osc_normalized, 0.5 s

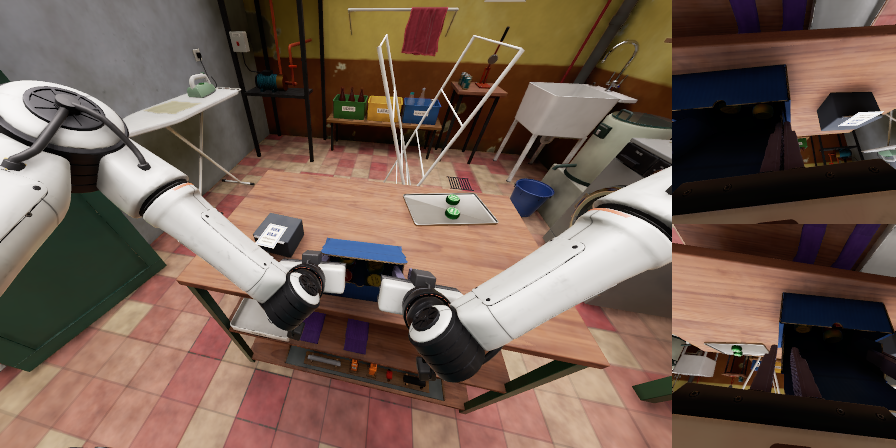R 464 -113 933, 79 -4 -62, 8 100 4, 24. L 505 76 912, 78 -4 -62, 2 100 -4, 2. Base. Head 6 43. Camera 152 9 1365, 73 8 -68, 11 -99 0

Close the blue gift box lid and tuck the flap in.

[-0.083, -0.166, 0.056, 0.001, 0.003, 0.017, 0.63, 0.000, 0.000, 0.000, 0.000, 0.000, 0.000, 0.95, 0.000, 0.000, 0.000, 0.000, 0.000]
